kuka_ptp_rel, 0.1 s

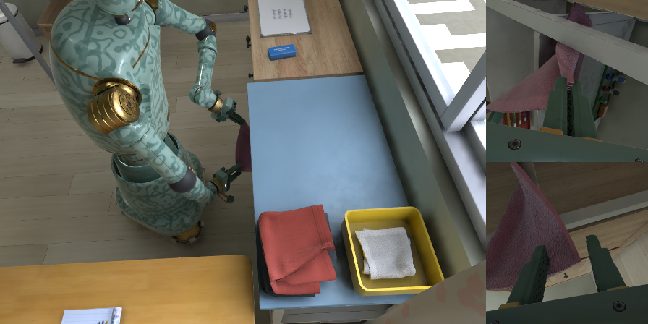R joints 41 12 -126 41 -71 -72 93, 398 -59 459, 68 69 -24, -15 -18 -97, 40. L joints 59 30 -107 114 16 -95 39, 426 77 620, 71 -12 -70, 69 -11 72, 3. Torso joints 195. Base. Camera 466 -836 1695, -3 55 -83, 100 -4 -6

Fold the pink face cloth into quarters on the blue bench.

R: PTP_REL {A1 0.15, A2 0.18, A3 0.01, A4 0.46, A5 0.06, A6 0.08, A7 -0.27}
R: GRIP(32.0)
L: GRIP(0.8)
